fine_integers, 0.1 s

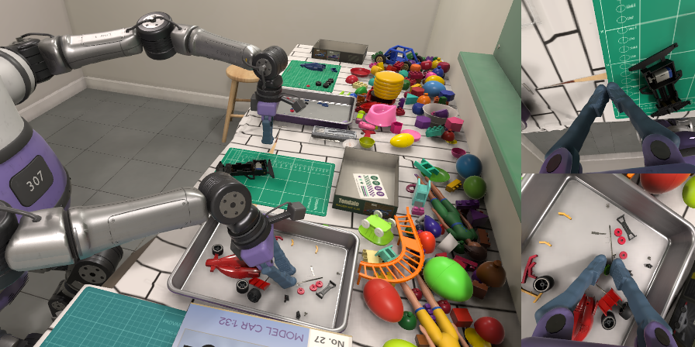R 754 -158 19, 51 5 -86, 11 -99 0, 9. L 667 274 50, 0 0 -100, -3 -100 0, 0. Camera 757 -616 573, -10 81 -58, 99 13 2
75420,-15793,1877,-29972,-1585,-8309,855,66718,27424,4955,-31395,525,-17,0

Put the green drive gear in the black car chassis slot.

75414,-15780,1867,-29968,-1579,-8288,790,66714,27431,4943,-31395,524,-15,19
